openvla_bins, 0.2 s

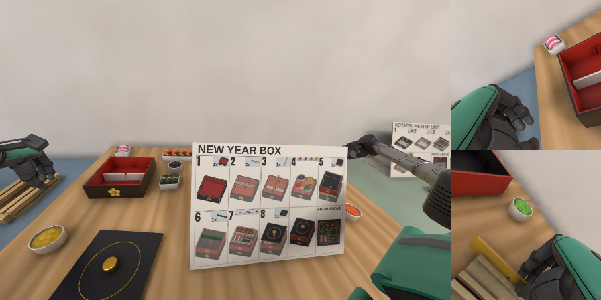R 435 91 712, -12 82 56, -56 -52 65, 0, tips 16 39 124, 21 54 126, 4 53 125, -13 49 122, -28 51 109. L -497 85 414, -13 81 58, 40 57 -71, 18, tips 15 -31 124, 21 -64 126, 4 -63 125, -12 -64 122, -27 -66 109. Base. Head -31 21. Camera 434, 10 -85 -51

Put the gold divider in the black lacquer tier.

128 128 128 128 128 128 0 128 128 128 128 128 128 128 128 128 127 129 128 128 128 128 128 128 128 128 128 128 48 128 128 128 128 128 128 128 128 128 128 128 128 128 128 128 128 128 128 128 128
